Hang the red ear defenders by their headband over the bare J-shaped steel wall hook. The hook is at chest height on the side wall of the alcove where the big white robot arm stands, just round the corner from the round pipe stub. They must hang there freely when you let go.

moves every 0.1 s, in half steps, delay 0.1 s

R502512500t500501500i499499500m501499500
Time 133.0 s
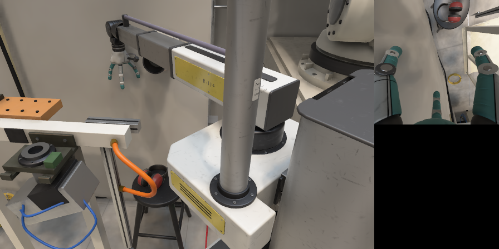C533 R417625550500600501421501438142t500418647i571541647m429541647e440565536

Rt500501499i495497501m505497501
R501512504t500501499i482490505m518490505
Rt500503500i482489505m518489505
Rt500505500i484491503m516491503
Rt500505500i489494500m511494500
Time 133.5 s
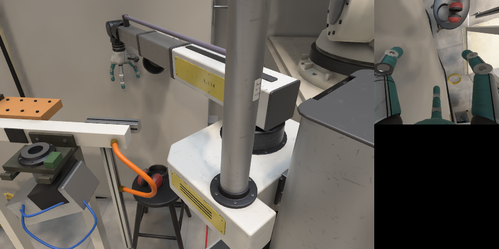C533 R417625550500600501421501438120t500421646i554531651m446531651e440565536

Rt500506500i492496499m508496499
Rt500509501i493496499m507496499
Rt500507500i493496498m507496498
Rt500504500i494496498m506496498
R500512502i494496498m506496498
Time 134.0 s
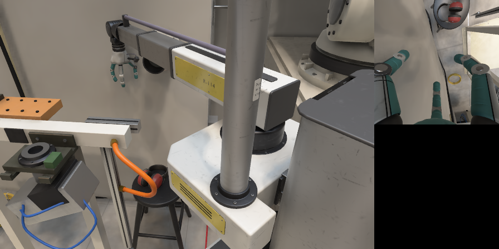C533 R417625550500600501421501438092t500433647i541524650m459524650e440565536

Ri494497497m506497497
hold
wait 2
R500512500
R492512486500508500500
R484512466502518502500
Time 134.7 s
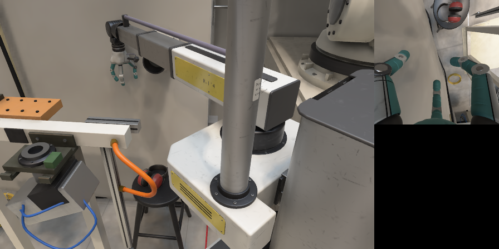C533 R417625550500600501421501438081t500433647i534520646m466520646e440565536

R478510445504528503500
R481510429504534503500
R492510423504536503500
R504508423504538503500
R516508426504538503500
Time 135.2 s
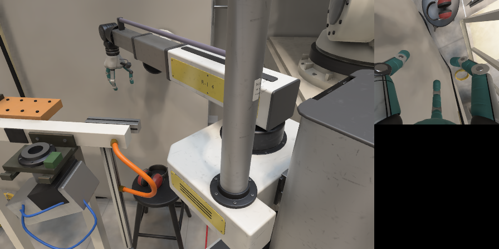C533 R413626536499600504409500458081t500433647i534520646m466520646e438565521

R526508428503538505500
R535506431503538505500
R545506435502538502500
R550506438502538502500
R554506439502538502500
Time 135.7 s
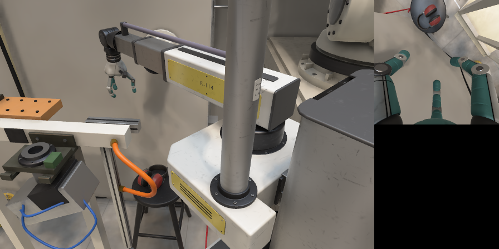C533 R420626517498600508400498490081t500433647i534520646m466520646e446565500

R560506442502538502500
R563506445502538502500
R567506450504538503500
R568506452504538503500
R569504456504538503500
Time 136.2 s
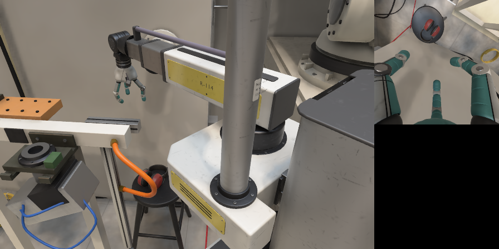C533 R435626502498599512403496523081t500433647i534520646m466520646e461565483

R569506460504538503500
R568506464504538501500
R567506468504538501500
R564504471504538503500
R559504477504540503500
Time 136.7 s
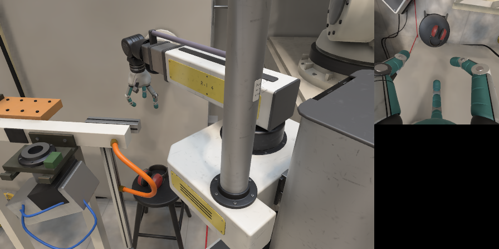C533 R451625491501599516416492554081t500433647i534520646m466520646e476565469

R539506487503552507500
R515508497502566511500
R501510504501582514500
R499510504501594516500
R501508504501600518500
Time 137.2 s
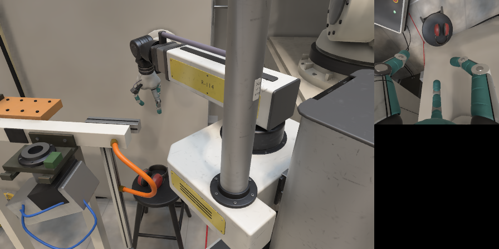C533 R460625488502598518453485587081t500433647i534520646m466520646e483565464

R502508502501602518500
R501508504501602518500
R499510504501602518500
R501510504503602519500
R501508504503602519500
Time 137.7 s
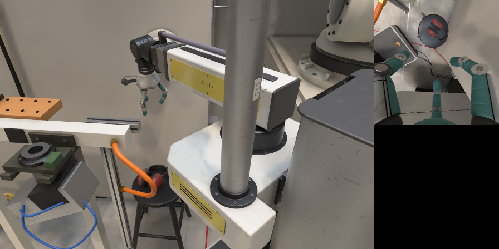C533 R460625488502598518539483590081t500433647i534520646m466520646e482565464

R501508504501602518500
R501508504501602518500
R501508504501602518500
R502508502501602518500
R502508502501602518500
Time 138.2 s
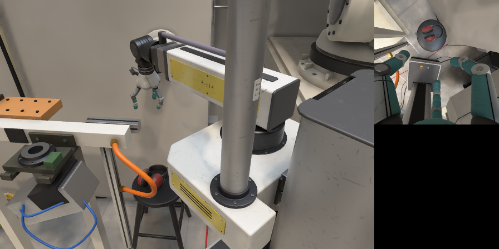C533 R460625488502598518596493526081t500433647i534520646m466520646e483565464

R501508504501596516500
R501508504502568511500
R501508504501536506500
R501508504500514502500
R501508504
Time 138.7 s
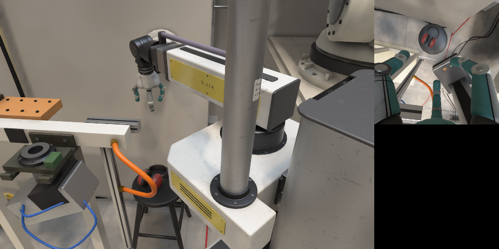C533 R460625488502598518592505461081t500433647i534520646m466520646e482565464

hold
hold
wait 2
R501510504
R501514504
R501520504e450512464
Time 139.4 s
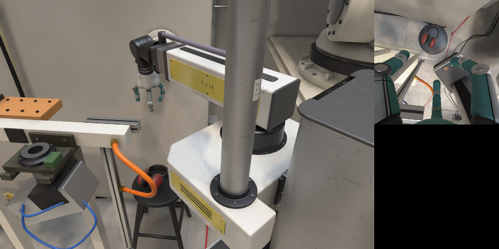C533 R460625488503598518591505459081t500433647i534520646m466520646e482565464

R501528504e448520464
R501536504e450528464
R501544504e450536464
R499550504e450542464
R499556504e449544466
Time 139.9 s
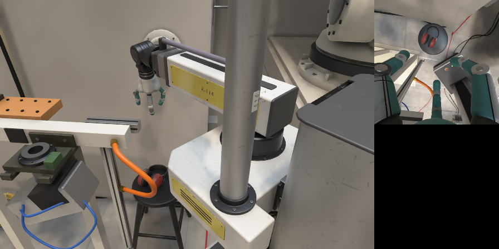C533 R460630488503598518591505459081t500433647i534520646m466520646e482571464

R502562502e449548466
R502568502e451548468
R501570504e451548468
R501570504e451548468
R501570504e451548466
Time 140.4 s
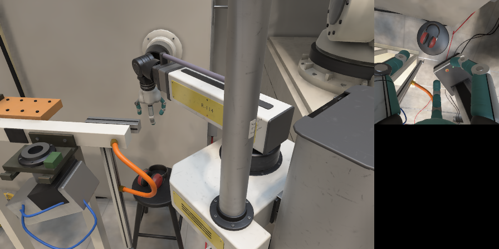C533 R460642488502598517591505459081t500433647i534520646m466520646e482583464

R502568502e451548466
R499570504e453548467
R501570504e453548467
R501570504e453548469
R502570502e455548467
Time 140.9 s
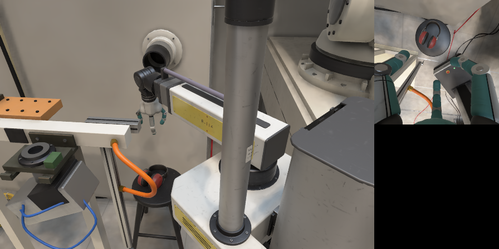C533 R460655488502598517591505459081t500433647i534520646m466520646e482595464

R502570502e455548467
R502570502e455548467
R501570504e455548469
R499568504e455548469
R500568502e455548469
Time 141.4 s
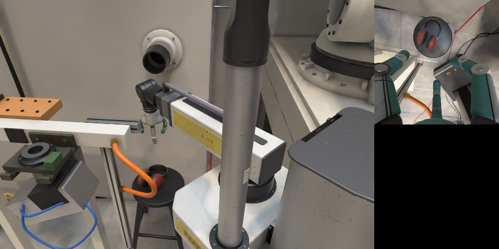C533 R460668488502598517591505459081t500433647i534520646m466520646e481608464

R502570502e457548469
R502570502e459548470
R501570504e459548472
R502568502e457548469
R502568502e459548470
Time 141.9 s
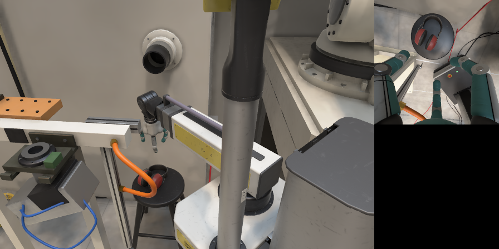C533 R460680488502598517591505459081t500433647i534520646m466520646e481620464

R502570502e459548472
R499570504e459548472
R501568504e459548472
R502568502e461548470
R502568502e461548470
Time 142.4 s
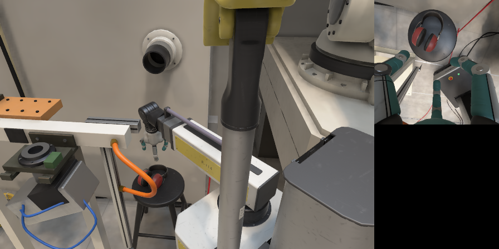C533 R459693488502598517591505459081t500433647i534520646m466520646e481633464

R500568502e460548472
R502568502e460548472
R502568502e462548473
R502568502e462548474
R500568502e462548474
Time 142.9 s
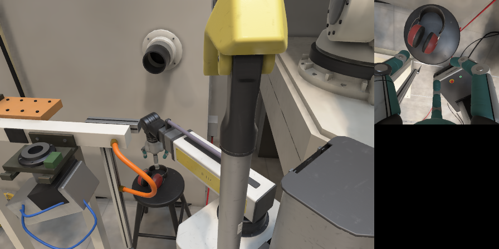C533 R460705488502598517591505459081t500433647i534520646m466520646e481645463

R502568502e462548474
R502566502e464548475
R502562502e464548473
R502554502e465546471
R502544502e464538473
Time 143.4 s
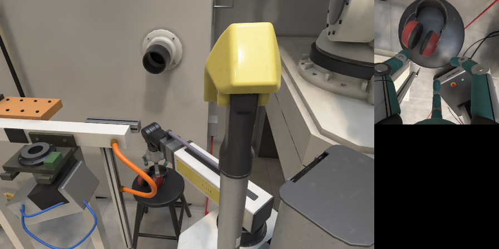C533 R460718488502598518591505459081t500433647i534520646m466520646e480658463

R502532502e464526475
R500522502e464516475
R500516502e466508475
hold
R502508502
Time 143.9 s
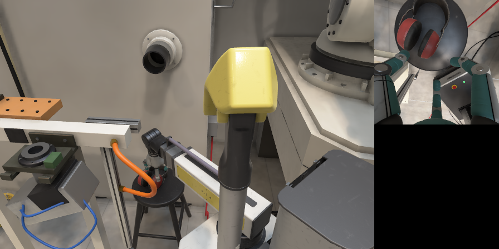C533 R459724488503598518591505459081t500433647i534520646m466520646e480664463

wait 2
R481508517
R459508535500498500500
R433508552
R424508559
R429508554500498500500
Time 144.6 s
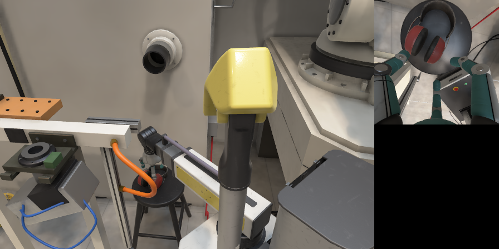C533 R452724493502598518591505460081t500433647i534520646m466520646e473664468

R445506543
R468506527
R483506515
R495506507
hold
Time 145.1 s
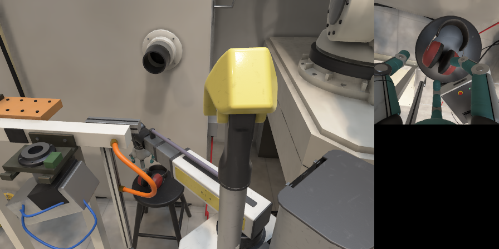C533 R440724502502598519592505460081t500433647i534520646m466520646e461664478

hold
hold
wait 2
R502514502e464508475
R502530502e464524475
R500548502e464540475
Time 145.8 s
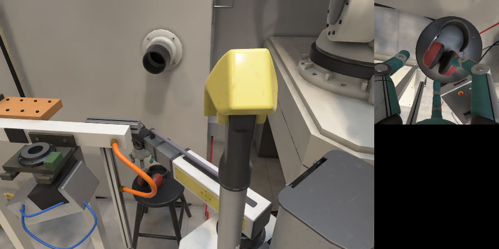C533 R440725503502598519592505460081t500433647i534520646m466520646e461664478

R500560500e464548477
R500570500e465550479
R502568502e465548479
R502568502e465548479
R502566502e466548477
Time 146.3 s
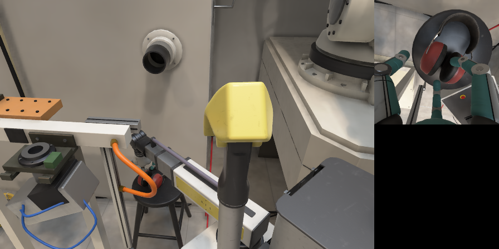C533 R440737503502598518592505460081t500433647i534520646m466520646e461676478

R500566500e466548477
R500560502e466548475
R500548502e466542473
hold
hold
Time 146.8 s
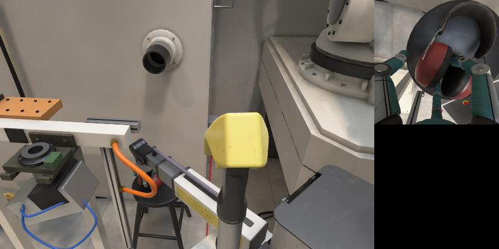C533 R440749503502598519592505460081t500433647i534520646m466520646e461688478

hold
hold
R502506500
Rt500502500i499499500m501499500
Rt500528500i496497500m504497500
Rt500527502
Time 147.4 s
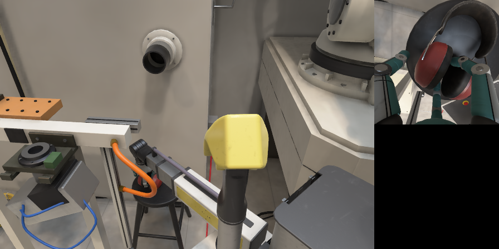C533 R440748502502598519592505460079t500435647i533520646m467520646e461689477

Rt500519503
Rt500513503i498499500m502499500
Rt500513503i497497500m503497500
Rt500515502i496495500m504494500
R502508502498500500500t500520500i495492500m505491500
